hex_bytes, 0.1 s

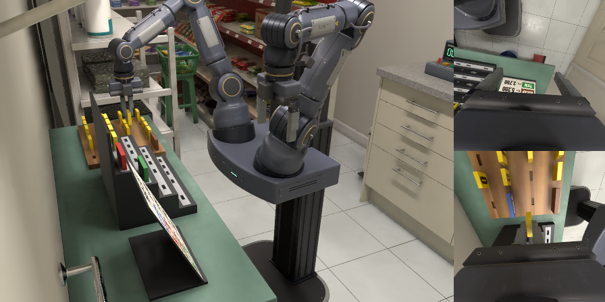R -350 544 1388, 0 100 0, 92 0 39, 11. L 117 393 912, 0 100 0, 49 0 -87, 110. Base. Camera 724, 0 45 89, 100 0 0

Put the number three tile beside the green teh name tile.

6ED7DC7A7800800800FFF7FF805802800800800000800800800
